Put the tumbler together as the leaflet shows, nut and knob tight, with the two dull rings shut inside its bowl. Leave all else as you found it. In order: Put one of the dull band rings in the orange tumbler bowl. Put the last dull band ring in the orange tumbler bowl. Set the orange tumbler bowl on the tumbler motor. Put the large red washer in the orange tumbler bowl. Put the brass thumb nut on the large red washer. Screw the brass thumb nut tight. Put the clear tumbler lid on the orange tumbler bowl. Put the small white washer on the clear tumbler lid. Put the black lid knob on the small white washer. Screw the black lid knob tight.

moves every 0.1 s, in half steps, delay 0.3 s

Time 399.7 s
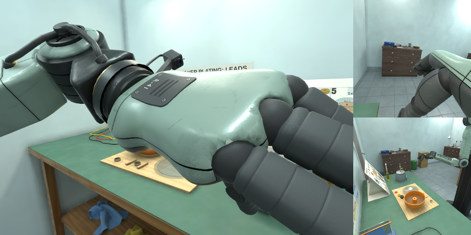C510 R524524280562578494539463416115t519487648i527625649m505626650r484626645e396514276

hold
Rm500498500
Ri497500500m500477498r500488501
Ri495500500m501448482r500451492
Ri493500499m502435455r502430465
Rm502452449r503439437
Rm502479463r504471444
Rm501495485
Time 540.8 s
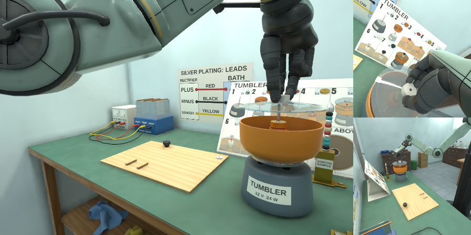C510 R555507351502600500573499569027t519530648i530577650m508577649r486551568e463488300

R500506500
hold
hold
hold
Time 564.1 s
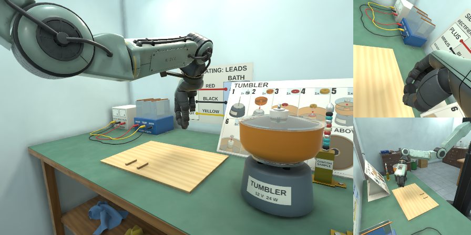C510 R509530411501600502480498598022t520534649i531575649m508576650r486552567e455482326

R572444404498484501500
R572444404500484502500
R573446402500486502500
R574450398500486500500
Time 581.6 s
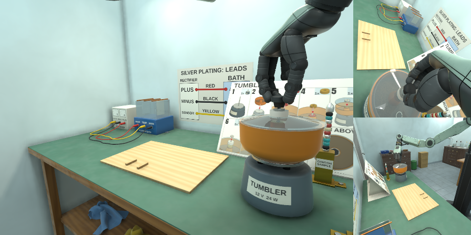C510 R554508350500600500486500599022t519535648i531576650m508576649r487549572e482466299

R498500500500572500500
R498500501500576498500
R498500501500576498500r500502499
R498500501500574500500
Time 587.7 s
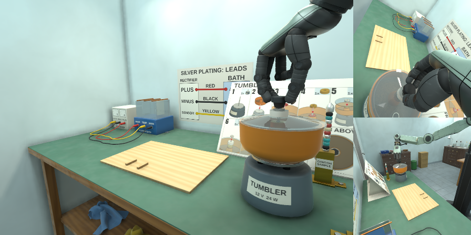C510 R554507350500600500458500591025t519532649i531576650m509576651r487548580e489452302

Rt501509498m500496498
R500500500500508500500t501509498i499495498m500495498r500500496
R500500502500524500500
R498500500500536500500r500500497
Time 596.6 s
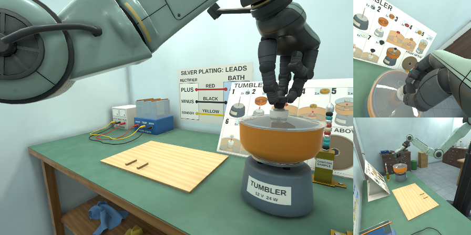C510 R554508350499600501593500536022t519535649i532576651m508576649r487551567e458491305

R500500502498576501500
R500500502498576501500
R500500502498578501500
R500500502498578501500
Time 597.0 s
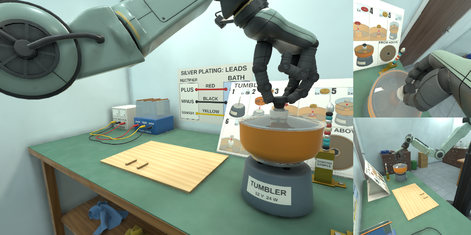C510 R554508350500600501598500478022t519535649i532576651m508576649r487551567e458487313

R500500502498572501500
R500500500498566501500
R500500500498558501500t504513496i498492497
R500500500500534502500
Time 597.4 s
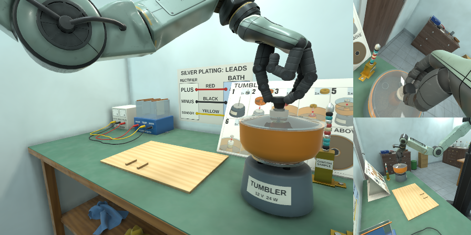C510 R554508350500600501569501427022t519535649i532576650m508576649r487551567e464476323

hold
R500498500
hold
hold
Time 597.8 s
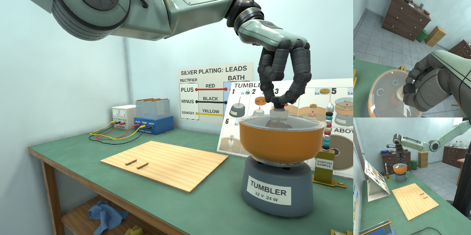C510 R554508350500600501540501408022t519535648i531576650m508576649r487551567e469467327

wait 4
R500496500500498500500t501507499i499496499m500498500
R500496500500494500500t500499500i500499500m500499500
R500498500500486500500i500501500m500501500
R500498500500476500500
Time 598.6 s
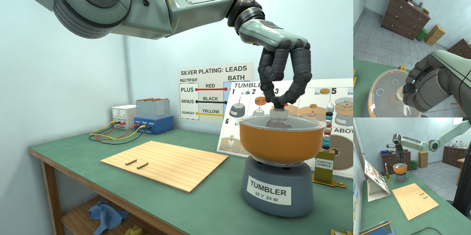C510 R554508350500600501541501409022t520535648i531576650m508576649r487551567e469467327

R500498502500456498500t500500499i500501500m500502500
R498502500500440498500t500499500i500501500
R498502500500432500500t500495500i500505500m500505500r500500501
R498502500500428500500i500505500m500505500r500498506
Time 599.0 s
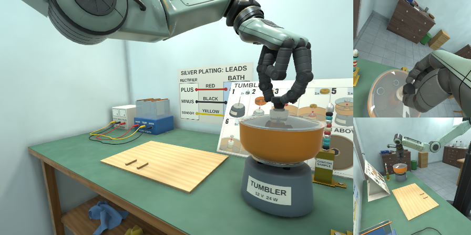C510 R554507351500600500554501416025t520533649i531578650m508578650r487551567e465473325

R500502498500426500500t500497500
R500502498500426500500r500499506
R500500498502426500500r500499507
R499502498502428500500m501500500r500499506
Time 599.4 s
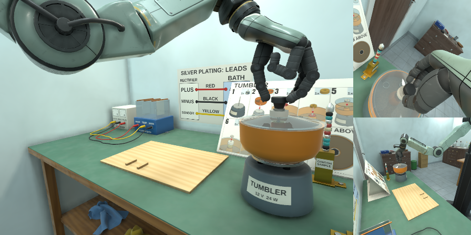C510 R554507351500600500590500456034t520529648i531582650m508583650r487550570e459485316

R500500498502428500500
R500500498502430500500r500500502
R500502498502430500500
R500502500502430500500
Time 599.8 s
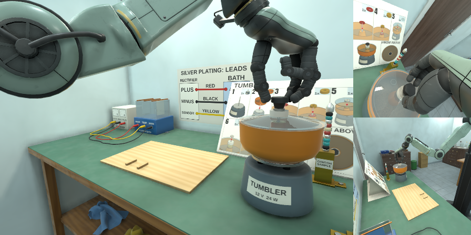C510 R554508350500600499599500512035t520529648i531583650m508583650r487548578e458490307

R500500500501430502500
R502500499501428502500
R502500499501428502500
R500500498501428502500
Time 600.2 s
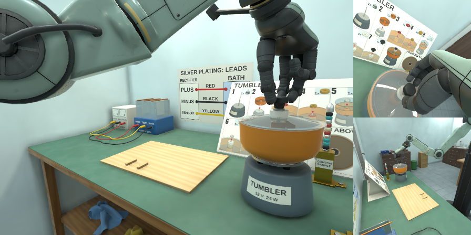C510 R554508350501600499579500562035t520529648i531583650m509583650r487548580e462488301

R500500500501428502500
R500500500501430502500
R500498500501434502500
R500498500501440502500
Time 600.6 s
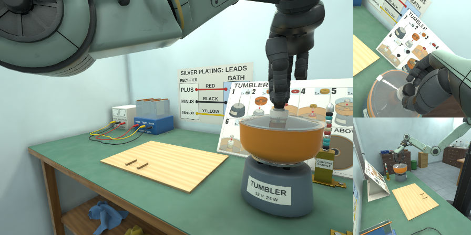C510 R554508350501600499534501594035t520529648i531583650m509583650r487548580e473479298

R500498498500446502500
R500500498500454500500
R500500500500458500500
R500498500500470500500
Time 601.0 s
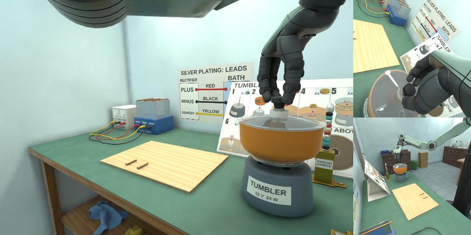C510 R554508350500600500485500599035t520529648i531583650m509583650r487548580e484464300

R500496500500486500500
hold
hold
hold
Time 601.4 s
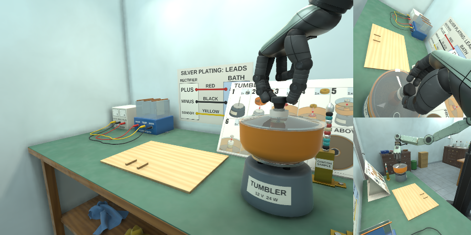C510 R555508350500600500459500591035t520529648i531583650m509583650r487548580e489453302

hold
hold
R500502502
hold
hold
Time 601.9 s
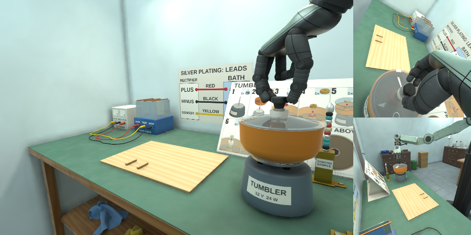C510 R554507350500600500458500591035t520529648i531583650m509583650r487548580e489453302

hold
Rt500502500i500495499m500497500
Rt500504500i500494499m500495500
Ri500494500
Rt500503500i500496500m500495500
Rt500503500i500496500m500495500
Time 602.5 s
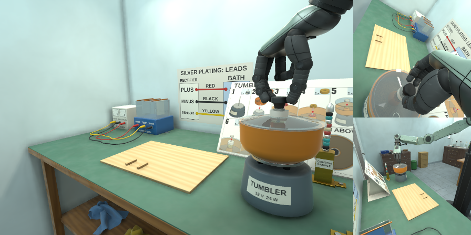C510 R554508350500600500458500591032t520530648i531581650m509582650r487548580e489453302

Rt500498500i500499500m500495500
Rt500501500i499499500m500499500
Rt500507498i499497499m499498498r500500498
Rt501510498i499496499m499498498r500500496
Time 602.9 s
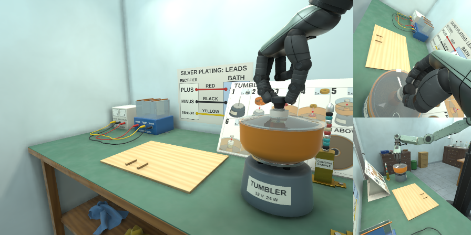C510 R554508350500600500458500591026t520532649i531576650m509576650r487548580e489453302

Rm500497498
R500500500500510500500i499495499m500496499r500500496
R500500500500526500500r500500497
R500500500500536500500t501509498r500500497
R500500498500544500500t501511497i499494498m500495498r500501497
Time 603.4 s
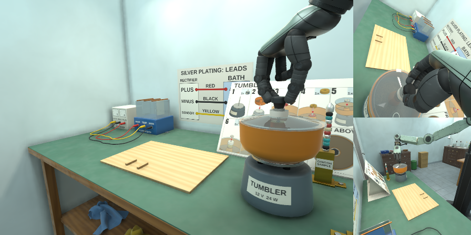C510 R554508350500600500459500591023t520534648i531576650m508576649r487549576e488455302

R500500498500552500500t501512497r500501497
R500500500500560500500r500501497
R500500500500566500500r500501497
R498500500500572500500
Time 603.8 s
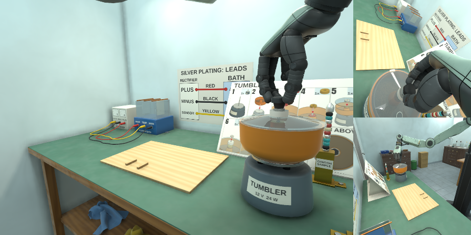C510 R554508350500600500488500599023t519534648i531576650m508576649r487549572e481469299

R498500500500574498500
R500500500500574498500t502511498i499493498r500502499
R500500500500574500500
R498500500498574500500
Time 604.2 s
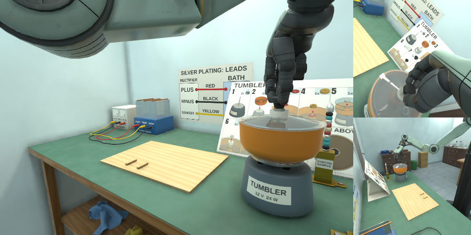C510 R554508350499600500540500592023t519534648i531576650m508576649r487550569e469483298

R500500500498574500500
R500500500500574500500
R498500500498574500500
R500500500498574500500
